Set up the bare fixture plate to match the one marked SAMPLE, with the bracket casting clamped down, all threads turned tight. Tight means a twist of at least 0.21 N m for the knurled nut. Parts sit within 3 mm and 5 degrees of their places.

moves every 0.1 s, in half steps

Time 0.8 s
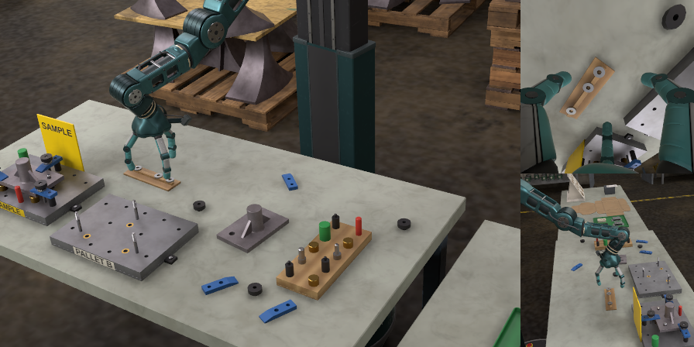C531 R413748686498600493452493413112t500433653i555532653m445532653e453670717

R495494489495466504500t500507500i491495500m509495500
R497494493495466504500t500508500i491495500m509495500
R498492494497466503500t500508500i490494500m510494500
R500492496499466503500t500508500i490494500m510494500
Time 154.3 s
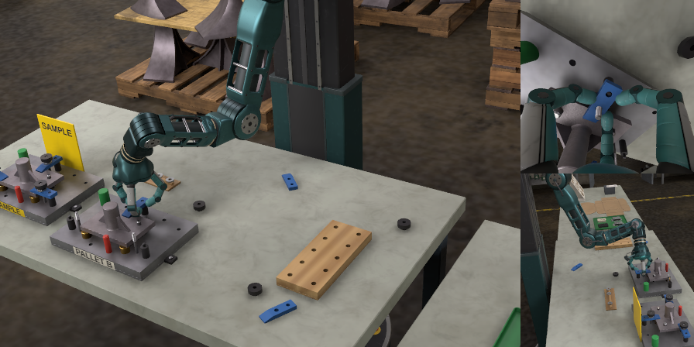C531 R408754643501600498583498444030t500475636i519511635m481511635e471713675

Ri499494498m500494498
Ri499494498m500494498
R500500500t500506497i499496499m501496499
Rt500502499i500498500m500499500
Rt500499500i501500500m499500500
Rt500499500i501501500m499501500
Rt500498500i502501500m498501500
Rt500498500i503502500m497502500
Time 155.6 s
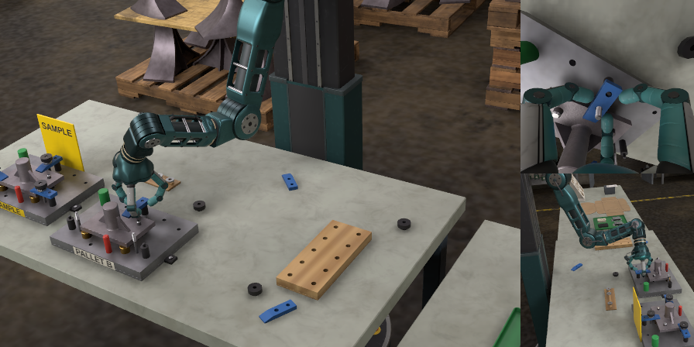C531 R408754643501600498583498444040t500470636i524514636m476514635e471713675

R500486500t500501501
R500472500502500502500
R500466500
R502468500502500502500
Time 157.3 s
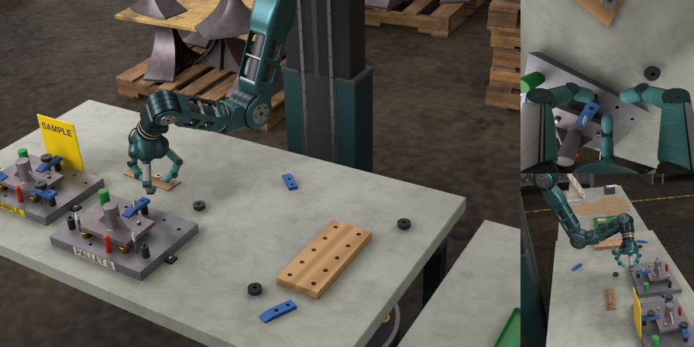C531 R419745658500600500583500444041t500471637i525514636m475514636e479712688

B438500500
B443500500
B452500500
B464500500
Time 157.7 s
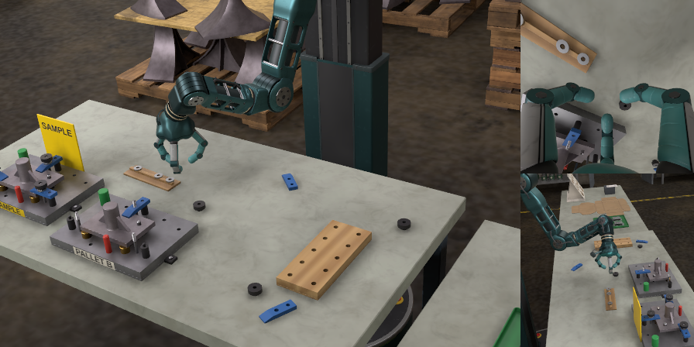C531 R432745678500600500583500444041t500471637i525514636m475514636e493712708

B479500500
hold
hold
hold
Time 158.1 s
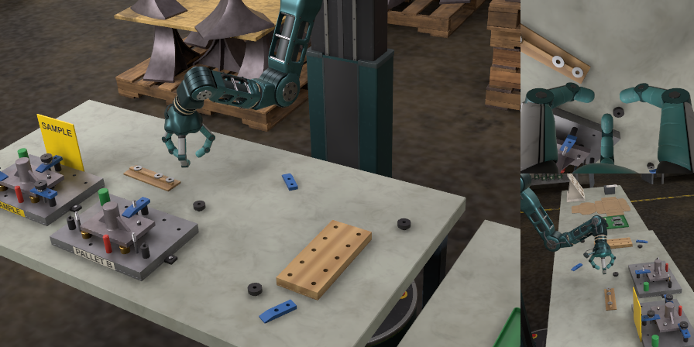C531 R435745682500600500583500444041t500471637i525514636m475514636e496712712

hold
hold
hold
hold
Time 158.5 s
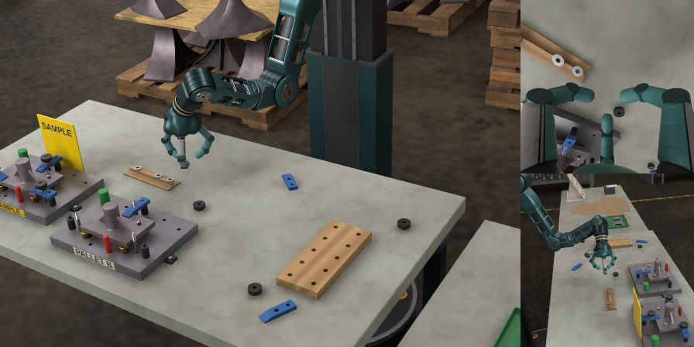C531 R435745682500600500583500444041t500471637i525514636m475514636e496712712

hold
hold
R500500500
R502498502500502500500t500498500i502501501m498501501
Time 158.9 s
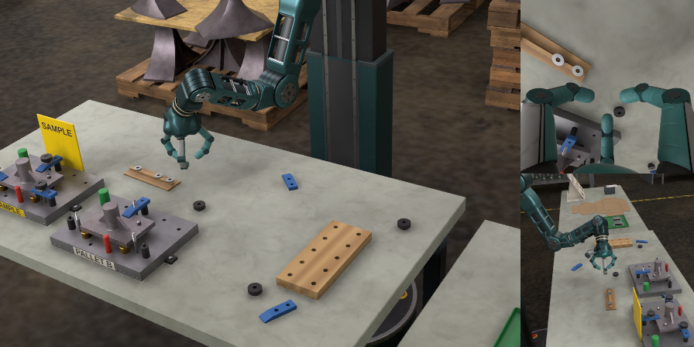C531 R435745682500600500583500444041t500471637i525514636m475514636e496712712

R510498508500516500500
R515500513500534500500
R497500497495548507500
R471498472493556514500
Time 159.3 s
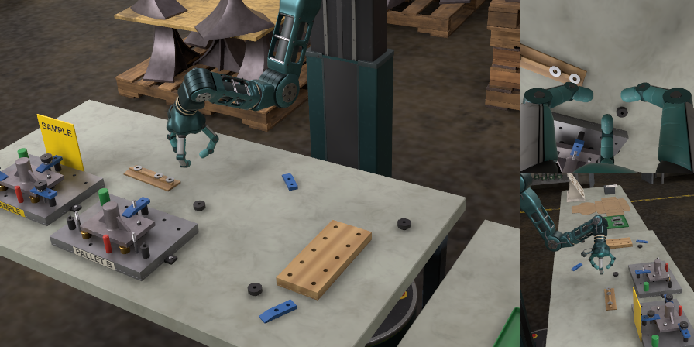C531 R436745683498600499570501428045t500469637i526515637m474515637e495712711

R444496445489556517500
R432498425485552516500
R433502411482548512500
R440504405479548507500
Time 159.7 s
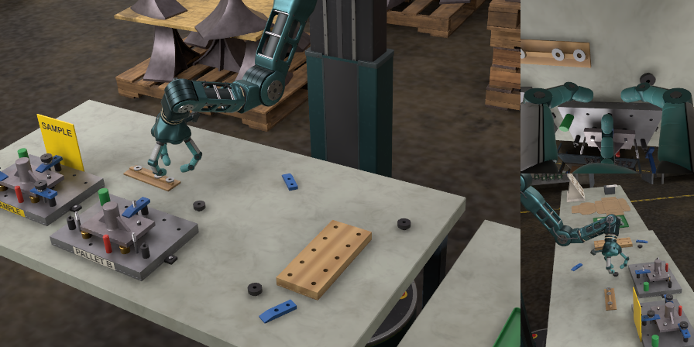C531 R423745669486599493538499408045t500469637i526515637m473515637e485704700

R453506400476556501500
R468508396472566496500
R491510404470574494500
R508508416468576495500
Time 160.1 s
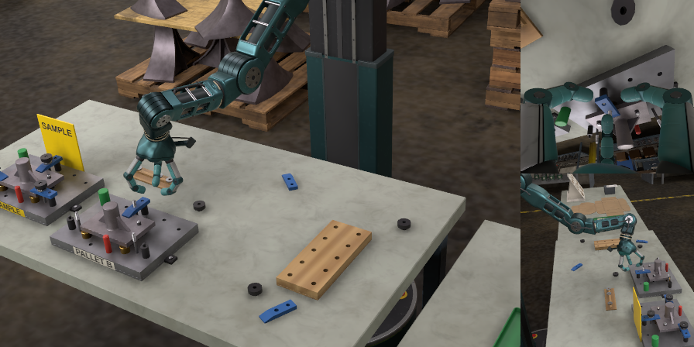C531 R416747648481597482495481402045t500469637i527515637m473515637e473687687

R521508430468578493500
R529504438467578491500
R535502447468580487500
R543502453473578481500
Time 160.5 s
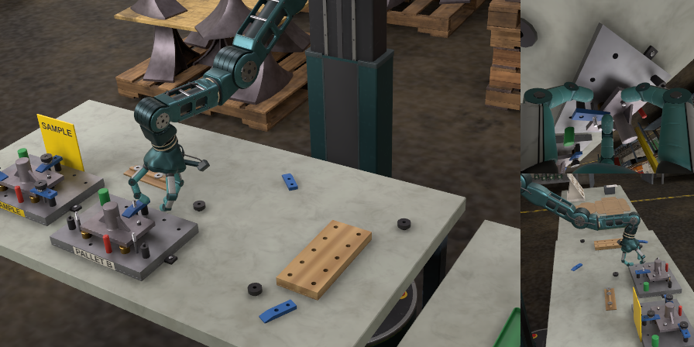C531 R421747634474593474444463426045t500469637i527515637m473515637e472683684

R550502460480578476500
R558500466487578470500
R569496478485580471500
R579492488481578471500
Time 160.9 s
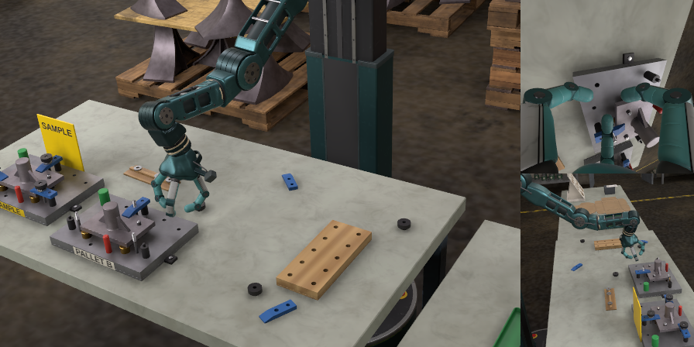C531 R433747627477595477408471473045t500469637i527515637m473515637e475686684

R594490509481572471500
R602486526482562473500
R605488546486550474500
R603490557490542476500
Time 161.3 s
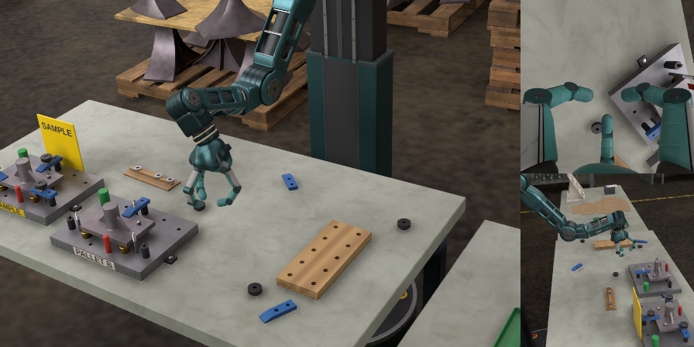C531 R453744631484596475403488519045t500469637i527515637m473515637e487703696

R597494564497534478500
R594496569499528480500
R589498574502526483500
R586498579505524485500
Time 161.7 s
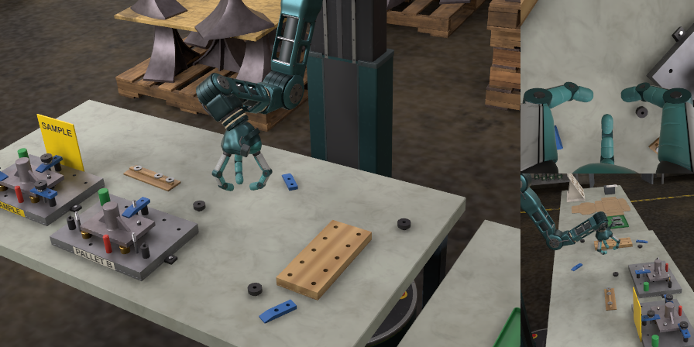C531 R472743644492597477409502540045t500469637i527515637m473515637e501713711

R581500584508522488500
R575502586510522490500
R571506588512522491500
R565510590515522493500
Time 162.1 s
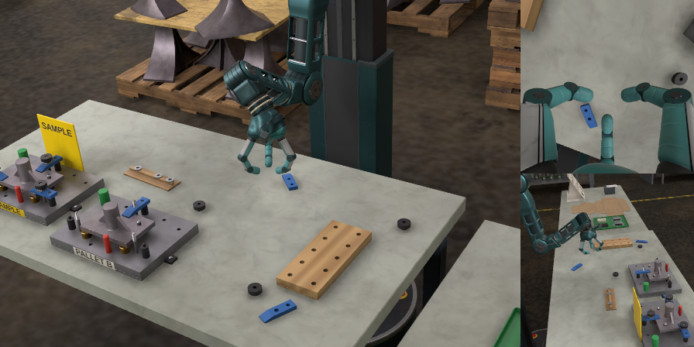C531 R488744662496599484417506555045t500469637i527515637m473515637e514718726

R559514589519522492500
R552518587521522493500
R538528567520522496500
R522538544514522497500
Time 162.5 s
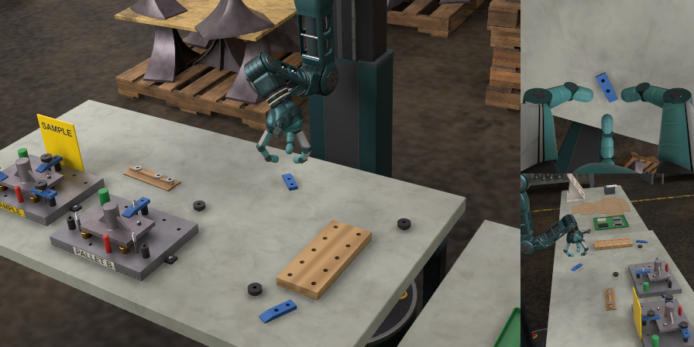C531 R499747679499600497427501568045t500469637i527515637m473515637e525718739

R509536521508516498500
R501528506
R500520498500502500500
R500512498
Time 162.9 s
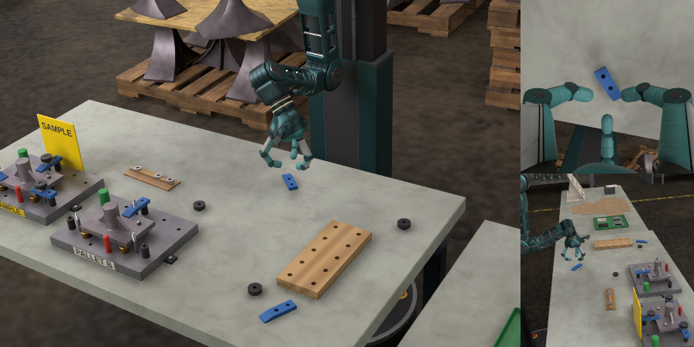C531 R500754682500600500432500573045t500469637i527515637m473515637e528718743

R500506500
hold
hold
hold
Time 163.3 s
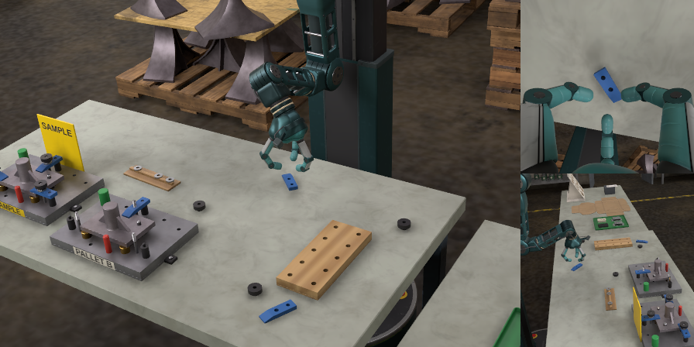C531 R500754682500600500432500573045t500469637i527515637m473515637e528718743

R502520500
R502542498
R502554500
R500552500
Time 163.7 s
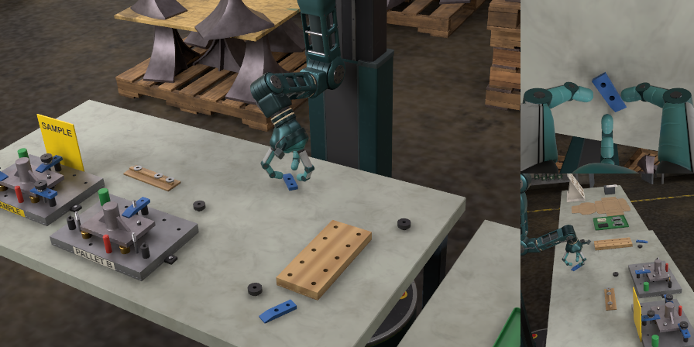C531 R501763682500600500432500573045t500469637i527515637m473515637e529717745

R500542500
R500528500
R500514500
hold
